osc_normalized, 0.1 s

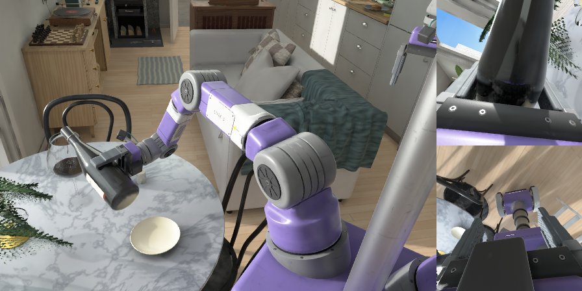R 427 46 526, 0 0 -100, 0 -100 0, 94. L -26 681 241, -99 17 0, 4 22 -97, 88. Camera -471 19 835, 71 45 -55, 56 -83 4

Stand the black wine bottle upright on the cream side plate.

[0.000, 0.000, 0.000, 0.000, 0.000, 0.000, -1.00, 0.006, 0.022, -0.071, 0.115, -0.019, -0.005, -0.67]
